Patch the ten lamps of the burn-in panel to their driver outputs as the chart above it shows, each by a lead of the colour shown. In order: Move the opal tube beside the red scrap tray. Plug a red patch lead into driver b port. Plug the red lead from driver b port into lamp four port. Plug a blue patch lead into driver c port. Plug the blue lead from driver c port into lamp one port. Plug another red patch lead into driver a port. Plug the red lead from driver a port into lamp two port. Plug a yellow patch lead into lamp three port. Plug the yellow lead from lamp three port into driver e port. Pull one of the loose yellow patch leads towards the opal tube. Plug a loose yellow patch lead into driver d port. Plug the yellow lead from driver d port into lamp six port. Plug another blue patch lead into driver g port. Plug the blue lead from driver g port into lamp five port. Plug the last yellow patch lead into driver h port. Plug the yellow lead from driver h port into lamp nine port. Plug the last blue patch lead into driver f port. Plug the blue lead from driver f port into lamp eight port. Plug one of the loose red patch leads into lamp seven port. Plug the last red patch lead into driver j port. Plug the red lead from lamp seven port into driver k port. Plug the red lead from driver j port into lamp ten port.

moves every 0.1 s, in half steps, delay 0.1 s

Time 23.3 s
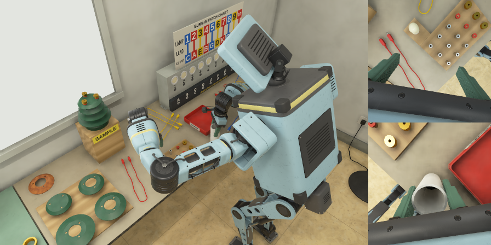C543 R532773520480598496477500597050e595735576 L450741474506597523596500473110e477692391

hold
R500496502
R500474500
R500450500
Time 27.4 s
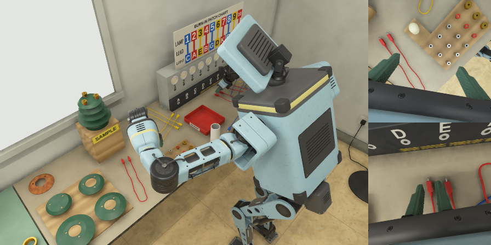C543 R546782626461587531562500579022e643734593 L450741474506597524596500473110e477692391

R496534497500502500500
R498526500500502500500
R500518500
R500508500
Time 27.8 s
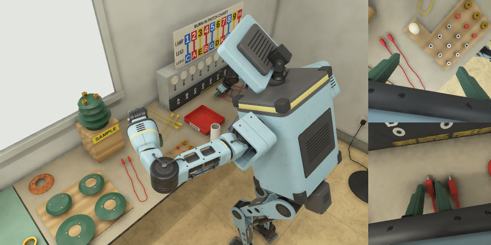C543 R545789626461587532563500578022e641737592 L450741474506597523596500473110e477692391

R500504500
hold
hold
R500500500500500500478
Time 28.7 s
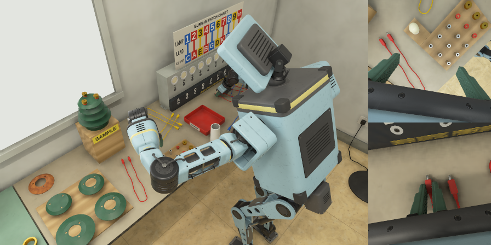C543 R545790626461587532563500578010e641737591 L450741474506597523596500473110e477692391

R498474498
R495448493
R478430477500504500500
R457428457500506500500
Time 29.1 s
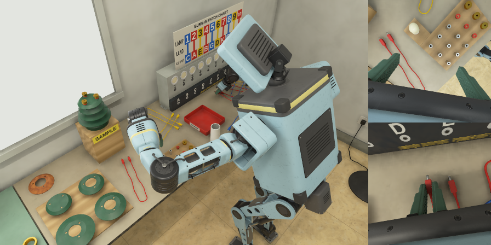C543 R544783624461587532564500577010e641735592 L450741474506597523596500473110e477692391

R436448439500506500500
R423476426500508500500e424502491
R420494421502508500500
R419498423502508500500
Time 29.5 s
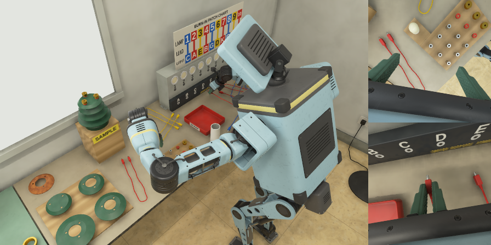C543 R530773610463586534568500573010e629734592 L450742474506597523596500473110e477692391

R414506428500508502500
R412512438500506502500
R421524466502504500500
R433530497502504500500
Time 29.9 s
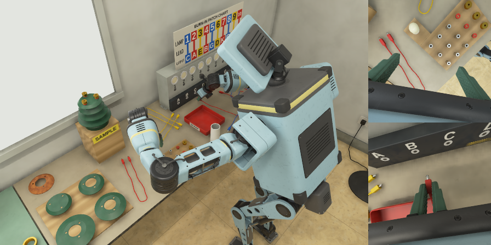C543 R514775597464586536571500570010e609737584 L450741474506597523596500473110e477692391

R455528514
R474520517
R489510514
hold
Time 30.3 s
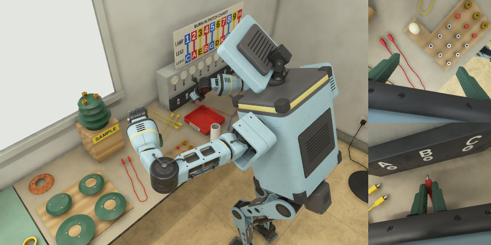C543 R503780598465586538573500569010e599736578 L450741474506597523596500473110e477692391

R500500500
hold
R500502502e501494504
R500502512498498500500
R498500520
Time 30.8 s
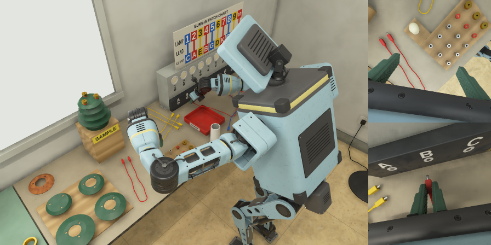C543 R502781598465586538573500569010e599736578 L450741474506597523596500473110e477692391

R494500521498498500500
R490500518
R491500515500498500500
R491500513
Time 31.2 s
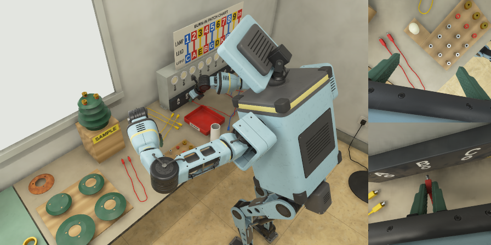C543 R501781603464586536572501570010e597734578 L450741474506597523596500473110e477692391

R489500512
R488498512
R488498510
R489500512
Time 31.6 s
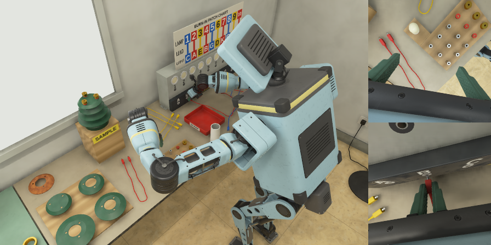C543 R499781605464586535571501570010e595733577 L450741474506597523596500473110e477692391

R489500514
R489500514
hold
R494500509
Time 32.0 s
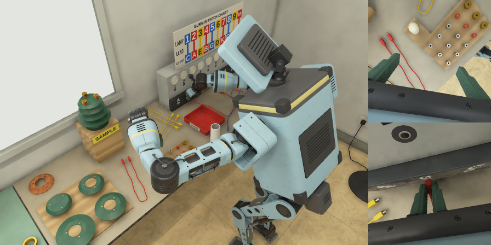C543 R497781606465587535571501570010e592731576 L450741474506597524596500473110e477692391

hold
hold
R499500504
R504500499
hold
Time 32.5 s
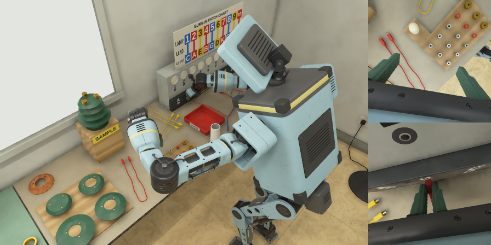C543 R497781607465587535571501570010e593732576 L450741474506597524596500473110e477692391

hold
hold
R500498498500500500500
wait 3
R502498498500500500514
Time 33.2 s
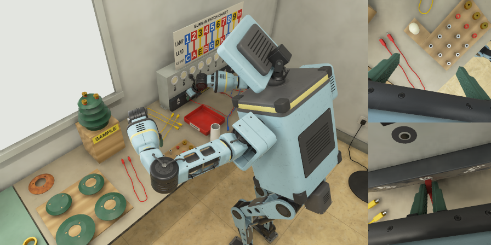C543 R497781607464586535571501571010e593732577 L450741474506597523596500473110e477692391

R502498498500500500511
hold
R500502500
R505496495
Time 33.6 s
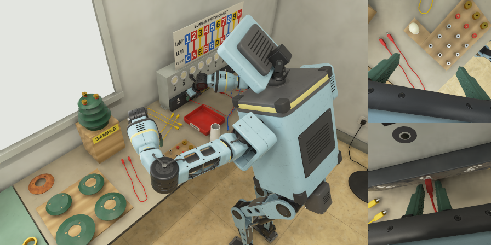C543 R497781606464586535571501571021e594732577 L450741474506597524596500473110e477692391

R518482481500500498500
R534468472
R553454468500498500500
R571454481500494500500
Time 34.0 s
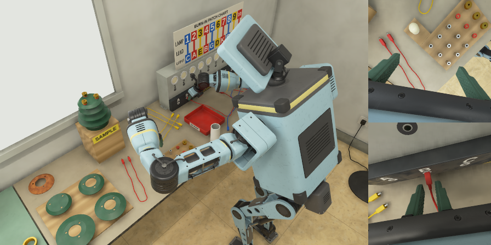C543 R501777603464586536571500571021e598733579 L450741474507597524596500473110e477692391

R584474516500492500500
R590494548498490498500e594498543
R590502562498488498500e594492539
R587504564500486500500e594492528
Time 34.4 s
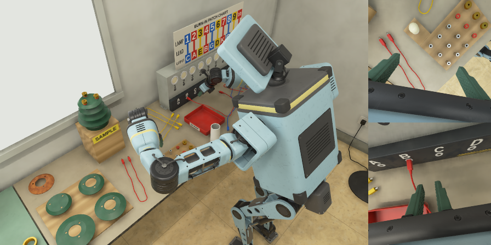C543 R519771605462586534567500574021e616734588 L450741474507597524596500473110e477692391

R585506563500486500500e592490522
R585506565500488500500
R585510565500488500500
R580512562500490500500
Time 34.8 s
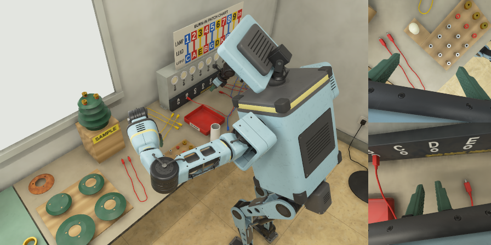C543 R535772618460586530560500580021e636732594 L450741474506597524596500473110e477692391

R569522552500492498500
R552528537500494498500
R529530520
R510526510
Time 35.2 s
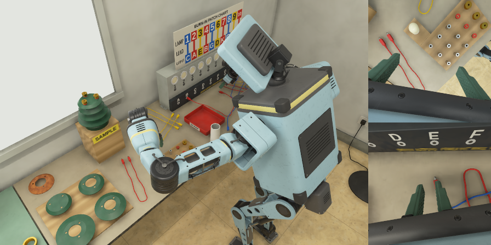C543 R553776631458587527553499585021e649731594 L450741474506597524596500473110e477692391

hold
hold
hold
hold
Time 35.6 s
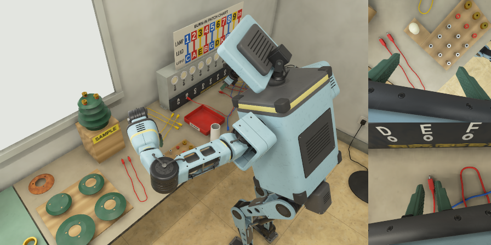C543 R554780632458587527553499585021e650732594 L450741474506597523596500473110e477692391

R498518502500500502500
R495534505500498502500
R495540505
R495536503
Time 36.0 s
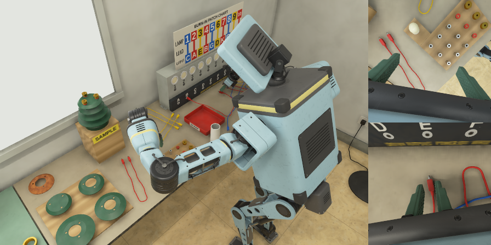C543 R553784633457587526552500585021e650733593 L450741474506597523596500473110e477692391

R500528502
R500518500
hold
hold
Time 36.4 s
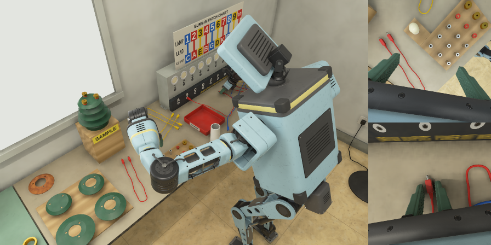C543 R553789633457587526552500585021e648736592 L450741474506597523596500473110e477692391

R500500500
hold
R500500500498500500478
hold
hold
